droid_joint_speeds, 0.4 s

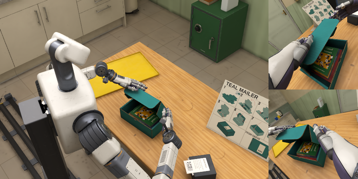R joints 27 37 -57 99 97 -30 14, 441 27 178, -39 81 -44, 90 43 -1, 30, tips 56 104 74, 27 143 97, 4 153 102, -18 145 98, -40 123 85. L joints -23 40 11 125 61 -55 -5, 403 272 175, 7 -30 -95, -93 33 -17, 27, tips 55 -104 74, 25 -139 101, 4 -153 102, -18 -145 97, -40 -123 85. Torso joints 838. Base. Camera -82 -1027 1500, 27 68 -68, 90 -42 -6

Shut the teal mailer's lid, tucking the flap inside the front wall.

[-0.01, 0.22, -0.18, 0.45, -0.91, 0.11, 0.34, 0.69, 0.000, 0.000, 0.000, 0.000, 0.000, 0.000, 0.000, 0.000, 0.000, 0.000, 0.000, 0.000, 0.000, 0.000, 0.000, -0.26, -0.14, -0.01, 0.01, -0.09, 0.28, -0.23, 0.73, 0.000, 0.000, 0.000, 0.002, -0.004, -0.004, 0.000, 0.000, 0.000, 0.000, 0.000, 0.000, 0.000, 0.000, 0.000, 0.000, 0.000, 0.000, 0.000]
